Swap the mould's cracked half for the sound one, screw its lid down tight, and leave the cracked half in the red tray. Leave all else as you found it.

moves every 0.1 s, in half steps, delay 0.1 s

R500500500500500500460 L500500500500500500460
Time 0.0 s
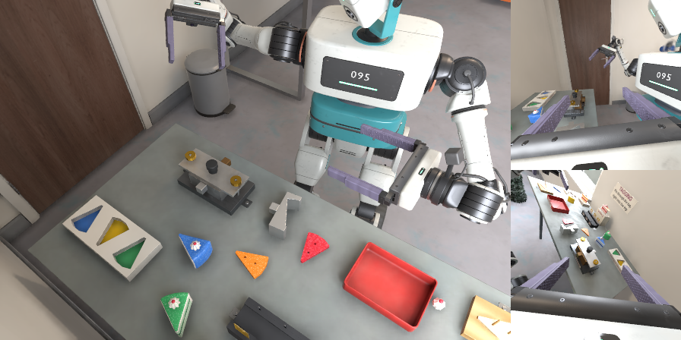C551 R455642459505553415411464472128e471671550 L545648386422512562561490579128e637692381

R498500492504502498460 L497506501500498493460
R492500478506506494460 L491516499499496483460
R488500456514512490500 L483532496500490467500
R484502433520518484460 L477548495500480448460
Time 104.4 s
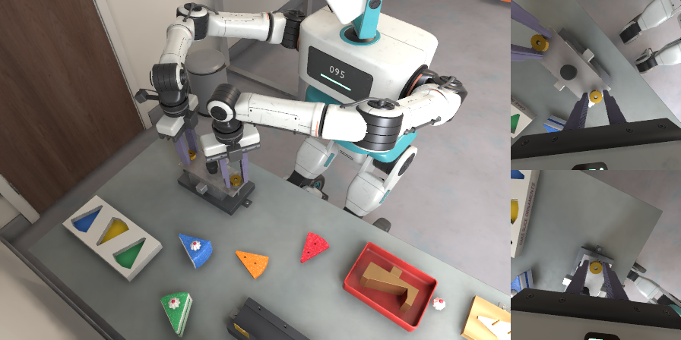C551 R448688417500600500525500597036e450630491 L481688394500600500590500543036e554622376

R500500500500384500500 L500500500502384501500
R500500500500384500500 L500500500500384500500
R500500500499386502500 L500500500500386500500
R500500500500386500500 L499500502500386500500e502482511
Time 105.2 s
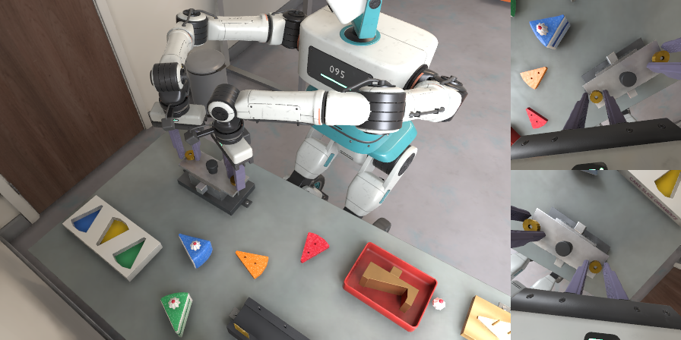C551 R447688417500600500400500505036e449634491 L481688394500600500439500579036e554615380

R500500500500384500500 L500500500500386500500e500476519
R500500500500386500500 L500500500500386500500
R500500500500386500500 L500500500500384500500
R500500500500384500500 L500500500500384500500
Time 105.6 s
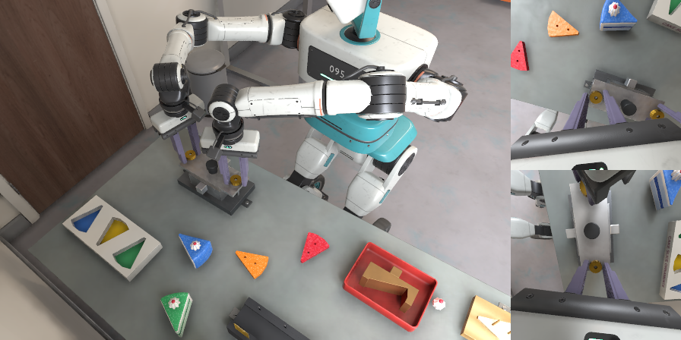C551 R448688417500600500433500426036e449634491 L481688394500600500400500503036e555610384

R500500500500384500500 L500500500500386500500
R500500500500392500464 L500500500500392500464
R500500500500428500500 L500500500500428500500
R500500500500476500500 L500500500501476498500
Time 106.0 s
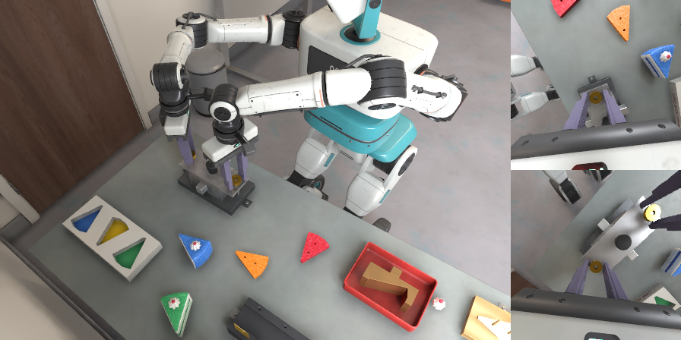C551 R447688417500600500509500400036e449636490 L481688394499600500430499429036e555606388

R500500500500538500500 L500500500501538498500
R500500500500590500500 L500500500500590500500
R500500500500612500500e502488501 L500500500500612500500
R500500500500616500500 L500500500500616500500
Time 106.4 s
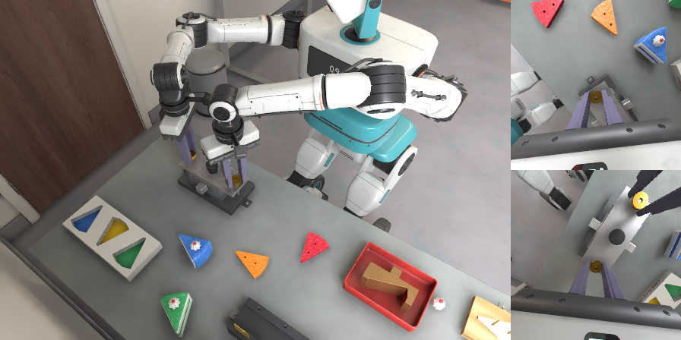C551 R447688417500600500470500405028e449636491 L481688394500600500408500461028e555608386

R500500500500616500500 L500500500500616500500e503514485
R498500499500616500500 L500500500500616500500
R498500499500616500500 L500500500500616500500
R498500499500616500500 L501500498500616500500
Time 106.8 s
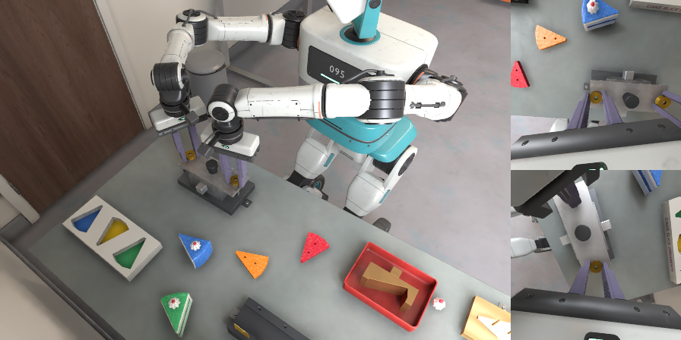C551 R448688417500600500407500463028e449634491 L481688394500600500412500547028e554612383

R498500499500616500500 L501500498500616500500
R498500499500616500500 L501500498500614500500
R497500498500616500500e503488499 L501500498500614500500
R497500498500616500500 L501500498500616500500
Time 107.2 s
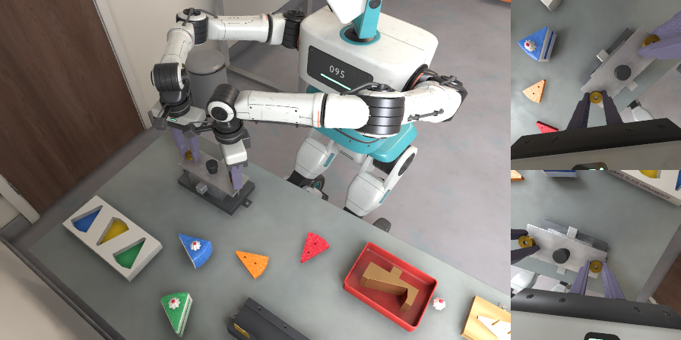C551 R448688417500600500412500548028e449633491 L481688394500600500481500598028e554616379

R497500498499616502500 L501500498500616500500e501512491
R497500498499616502500 L501500498500616500500
R496500500499616502500 L501500498500616500500
R496500500502616501500 L501500498500614500500
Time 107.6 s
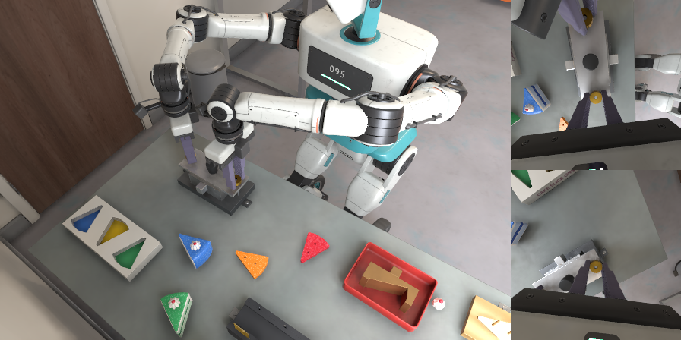C551 R448688417500600500482500598028e450631491 L481688394500600500564500577028e554620377

R496500500502616501500 L501500498500614500500
R496500500501616503500 L501500498500616500500
R497500501501616503500e503484502 L501500498500616500500e500508496
R497500501502610501510 L501500498500608500510
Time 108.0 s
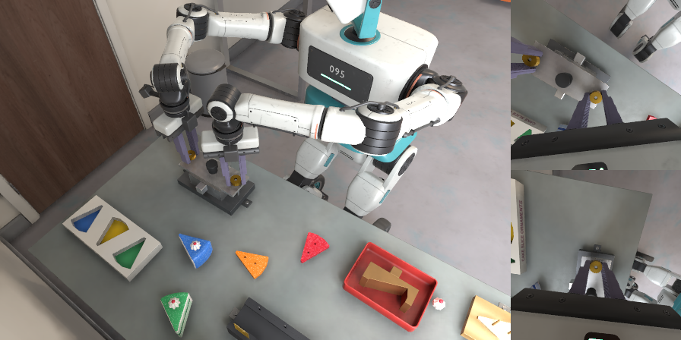C551 R448688416500600500565500576028e450630491 L481688394500600500600500499028e553624376

R496500502500572500508 L501500498500572500508
L501500498500524500500
R496500502502462501500 L501500498500462500500
R500500500502410501500 L501500498500410500500
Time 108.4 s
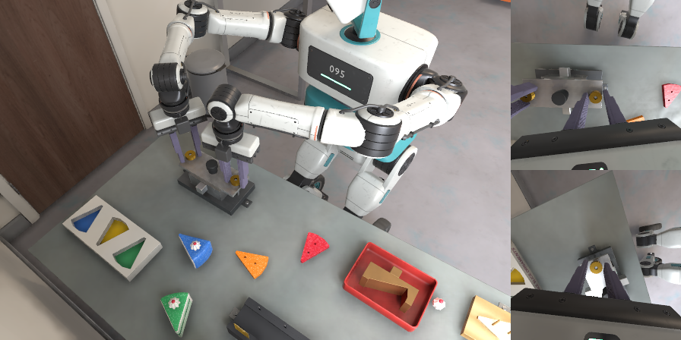C551 R447688417500600500589500546037e450628492 L481688394500600500592500462036e553625375

R501502498500388500500 L500500500500388500500
R500502500500384500500 L499500502500384500500
R500500500500384500500 L499500502500384500500e502482508
R502500501500384500500 L499500502500384500500
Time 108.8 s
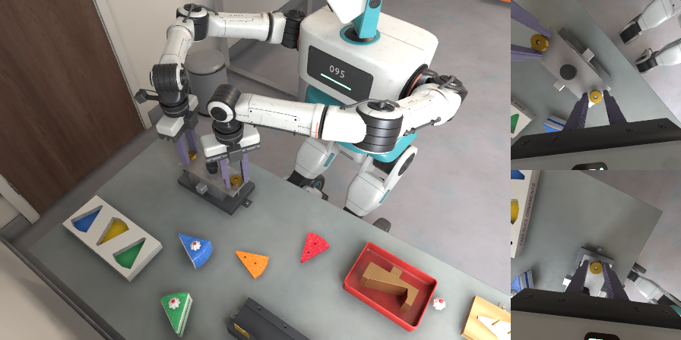C551 R447688417500600500525500597036e450630491 L481688394500600500590500544036e554623376

R500500500500384500500 L500500500500384500500
R500500500500384500500 L500500500500386500500
R500500500500384500500e500502504 L500500500500386500500
R500500500500384500500 L500498500500384500500e504478512
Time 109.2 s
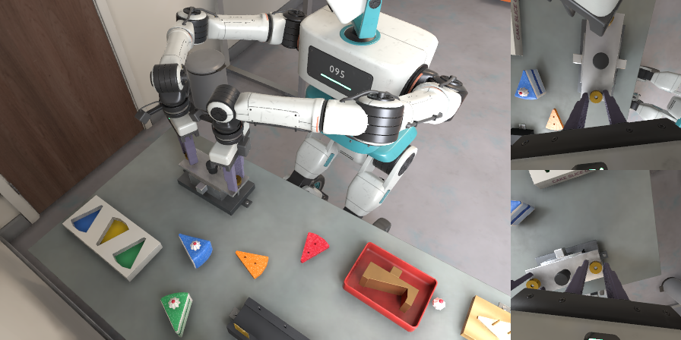C551 R448688417500600500440500580036e450632491 L481689394501600500523500597036e554619378

R500498500498386499500 L500500500500384500500
R500500500498386499500 L500500500499384502500
R500500500500384500500 L500500500500384500500
R500500500500384500500 L500498500500386500500
